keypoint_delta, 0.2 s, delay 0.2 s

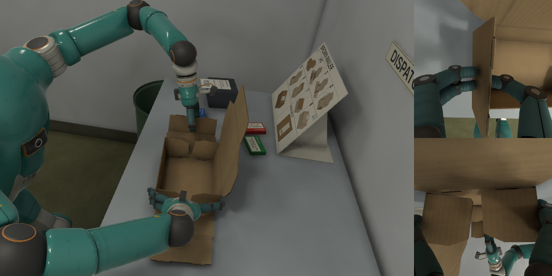R 23 695 690, 6 50 86, -100 1 7, 126, tips 0 -98 129, 12 85 140, -12 91 136. L 35 631 925, 22 97 -10, -2 -10 -99, 9, tips 0 10 128, 12 -15 130, -12 -16 130. Base. Camera 1537, 7 58 81, 99 -12 0

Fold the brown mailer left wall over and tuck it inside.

R500500500t500508505i500493503m500493504 L512504638477435369477500422t500521502i500484500m500485501 B500500500
